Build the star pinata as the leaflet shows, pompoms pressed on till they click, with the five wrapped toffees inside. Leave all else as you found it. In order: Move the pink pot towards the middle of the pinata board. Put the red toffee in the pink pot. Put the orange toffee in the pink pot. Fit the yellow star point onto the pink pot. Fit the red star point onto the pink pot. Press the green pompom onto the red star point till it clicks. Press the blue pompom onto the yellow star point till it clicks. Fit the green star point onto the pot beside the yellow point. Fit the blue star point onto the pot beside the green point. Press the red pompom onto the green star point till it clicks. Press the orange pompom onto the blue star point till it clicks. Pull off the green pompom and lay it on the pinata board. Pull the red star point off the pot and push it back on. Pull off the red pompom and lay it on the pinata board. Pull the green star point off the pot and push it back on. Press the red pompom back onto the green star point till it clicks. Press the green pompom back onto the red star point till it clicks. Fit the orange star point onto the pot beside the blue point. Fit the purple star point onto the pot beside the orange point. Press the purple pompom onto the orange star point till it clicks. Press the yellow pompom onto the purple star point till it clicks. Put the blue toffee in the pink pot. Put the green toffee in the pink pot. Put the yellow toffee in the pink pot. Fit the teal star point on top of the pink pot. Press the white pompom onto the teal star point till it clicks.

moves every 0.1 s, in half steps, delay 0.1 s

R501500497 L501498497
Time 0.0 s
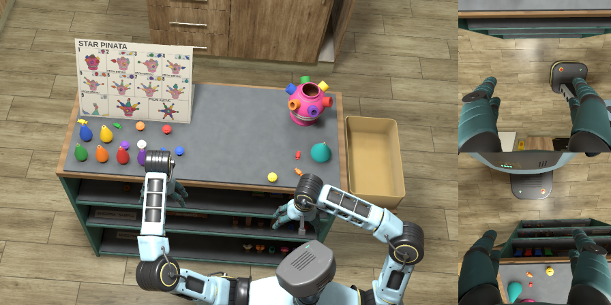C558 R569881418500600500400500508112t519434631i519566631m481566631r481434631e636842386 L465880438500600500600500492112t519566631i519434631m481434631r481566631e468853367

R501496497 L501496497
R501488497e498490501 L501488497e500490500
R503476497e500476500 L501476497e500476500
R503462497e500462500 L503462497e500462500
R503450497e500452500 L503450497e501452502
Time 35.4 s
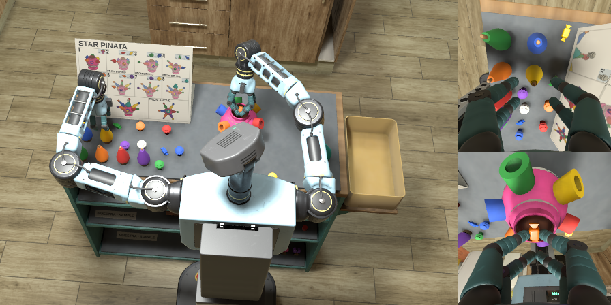C558 R526880524493590458599500484012t518486630i519514631m481508628r481494628e577836486 L405894520500600500498500600048t519532631i519468631m481468631r481532631e397850444

Ri498491497
Ri497491497
Ri497491496
Ri497491496
Rt500503499i499495499m500499500r500501500 L501494497
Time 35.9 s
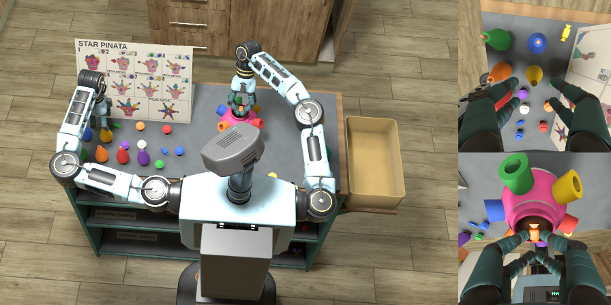C558 R526880524493590458599500484012t518486630i519514631m481508628r481494628e577836486 L405894520500600500498500600048t519532631i519468631m481468631r481532631e397850444

R503498497t500501500i500500501m500501500r500501500 L499490496
Rt500498500i500502500m500502500r500498500 L499488496
Rt500495500i500504500m500504500r500496500 L499490496
R502492499t500488500i500510499m500512501r500486501 L499498496
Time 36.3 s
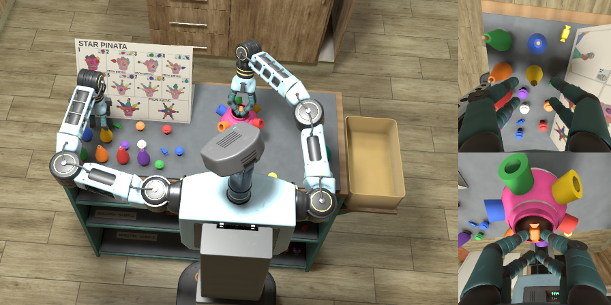C558 R526880524493590458599500484014t518485631i519516632m481509629r481494628e577836486 L405893520500600500498500600048t519532631i519468631m481468631r481532631e397850444

R503484503t500477500i500522499m500525502r500473502 L499504498
R504480505502508499500t500469501i500531500m500536503r500462503 L501508497
R503482503506518500500t500476500m500530501r500469501 L501506497
R504486501510530498500m500520500r500479500e532476495
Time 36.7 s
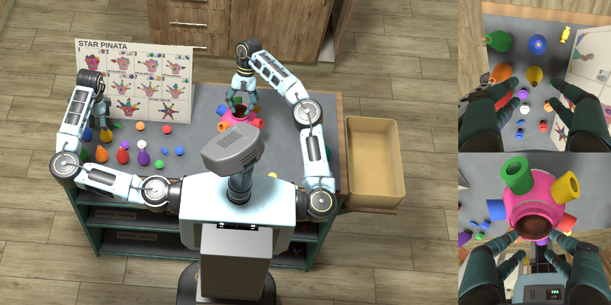C558 R527878525493591458599500483054t518464631i519533631m481530631r481471631e576835486 L404894520500600500498500600048t519532631i519468631m481468631r481532631e397850444

R506488498514540497500
R505490496513546495500
R503490497513548495500
R501490497512548493500i500501500
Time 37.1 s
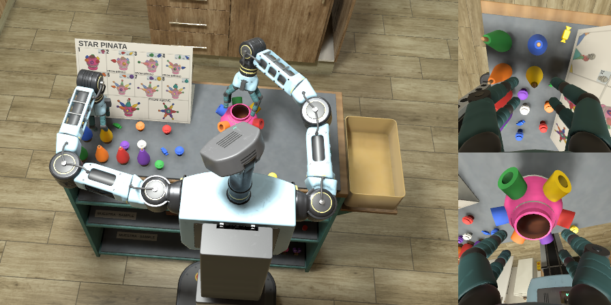C558 R527876526487593466593500464082t518450631i519549631m481549631r481451631e583831485 L404894520500600500498500600048t519532631i519468631m481468631r481532631e397850444

R501490497514548493500
R503492497514548491500
R503490497512548491500
R503490497512548491500
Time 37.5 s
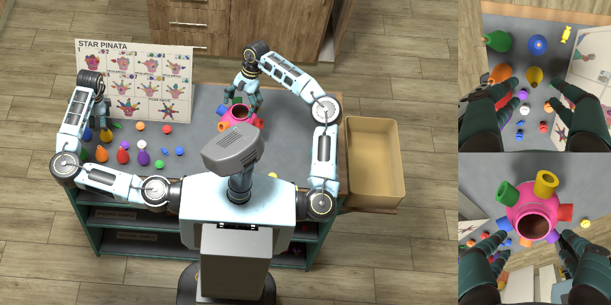C558 R527875526484596478580500440083t518450631i519549631m481549631r481451631e589826483 L404894520500600500498500600048t519532631i519468631m481468631r481532631e397850444

R504490499511548490500
R502490499510548488500
R501490497509548488500
R501490497509548488500
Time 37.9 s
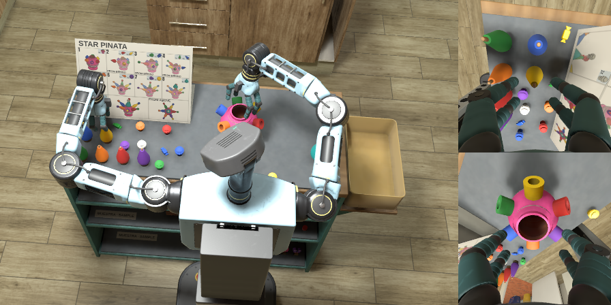C558 R527874527485598488560500420083t518450631i519550631m481549631r481451631e592822480 L404894520500600500498500600048t519532631i519468631m481468631r481532631e397850444

R501490497506546487500
R501490497506546487500
R501492497505548485500e472474489
R501492497505546485500
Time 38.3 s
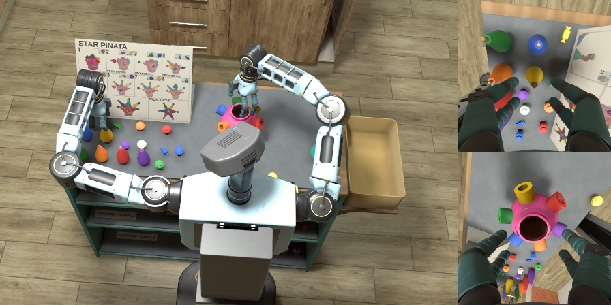C558 R527872527490599496536500407083t518450631i519550631m481549631r481451631e590818478 L404894520500600500498500600048t519532631i519468631m481468631r481532631e397850444

R500492500503544486500
R500492500502538489500
R502498499501530491500
R502504499500520494500
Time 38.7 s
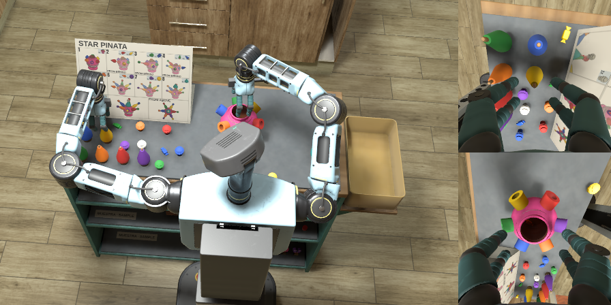C558 R527871527497600500511500401083t518450631i519550631m481549631r481451631e586814476 L404894520500600500498500600048t519532631i519468631m481468631r481532631e397850444

R504514499
R503516497
hold
hold
